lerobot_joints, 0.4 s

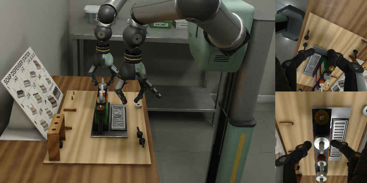R joints 104 19 -112 100 -71 10 -14, 511 -69 170, 0 0 -100, -100 -8 0, 42, tips 0 -31 145, 23 100 132, 0 29 146, -23 103 129. L joints 133 51 -128 135 -70 16 7, 396 251 250, 0 0 -100, 94 33 0, 27, tips 0 23 145, 23 -102 129, 0 -22 147, -23 -103 129. Torso joints 838. Base. Camera 453 1257 764, -7 -90 -43, -100 5 6
{"right_j1.pos": 104.4, "right_j2.pos": 18.9, "right_j3.pos": -111.7, "right_j4.pos": 100.1, "right_j5.pos": -71.0, "right_j6.pos": 10.1, "right_j7.pos": -14.3, "right_grip.pos": 33, "right_thumb_x.pos": 0.0, "right_thumb_y.pos": -30.5, "right_thumb_z.pos": 144.9, "right_index_x.pos": 23.0, "right_index_y.pos": 100.1, "right_index_z.pos": 131.5, "right_middle_x.pos": 0.0, "right_middle_y.pos": 28.8, "right_middle_z.pos": 146.1, "right_ring_x.pos": -23.0, "right_ring_y.pos": 102.9, "right_ring_z.pos": 128.9, "left_j1.pos": 133.2, "left_j2.pos": 51.2, "left_j3.pos": -128.0, "left_j4.pos": 134.6, "left_j5.pos": -70.4, "left_j6.pos": 16.3, "left_j7.pos": 6.6, "left_grip.pos": 21, "left_thumb_x.pos": 0.0, "left_thumb_y.pos": 22.7, "left_thumb_z.pos": 144.9, "left_index_x.pos": 23.0, "left_index_y.pos": -102.4, "left_index_z.pos": 129.4, "left_middle_x.pos": 0.0, "left_middle_y.pos": -21.5, "left_middle_z.pos": 146.8, "left_ring_x.pos": -23.0, "left_ring_y.pos": -102.6, "left_ring_z.pos": 129.1, "t1.pos": 837.6, "forward.pos": 0.0, "left.pos": 0.0, "turn_left.pos": 0.0}

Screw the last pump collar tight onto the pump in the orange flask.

{"right_j1.pos": 113.9, "right_j2.pos": 22.5, "right_j3.pos": -113.6, "right_j4.pos": 105.5, "right_j5.pos": -70.6, "right_j6.pos": 17.1, "right_j7.pos": -13.2, "right_grip.pos": 33, "right_thumb_x.pos": 0.0, "right_thumb_y.pos": -31.0, "right_thumb_z.pos": 144.3, "right_index_x.pos": 23.0, "right_index_y.pos": 103.1, "right_index_z.pos": 128.5, "right_middle_x.pos": 0.0, "right_middle_y.pos": 28.5, "right_middle_z.pos": 146.1, "right_ring_x.pos": -23.0, "right_ring_y.pos": 101.9, "right_ring_z.pos": 129.4, "left_j1.pos": 133.1, "left_j2.pos": 51.1, "left_j3.pos": -128.0, "left_j4.pos": 134.8, "left_j5.pos": -70.3, "left_j6.pos": 16.1, "left_j7.pos": 6.9, "left_grip.pos": 35, "left_thumb_x.pos": 0.0, "left_thumb_y.pos": 30.8, "left_thumb_z.pos": 144.9, "left_index_x.pos": 23.0, "left_index_y.pos": -102.7, "left_index_z.pos": 129.2, "left_middle_x.pos": 0.0, "left_middle_y.pos": -29.4, "left_middle_z.pos": 146.8, "left_ring_x.pos": -23.0, "left_ring_y.pos": -102.5, "left_ring_z.pos": 129.2, "t1.pos": 839.1, "forward.pos": 0.1, "left.pos": 0.0, "turn_left.pos": 0.0}
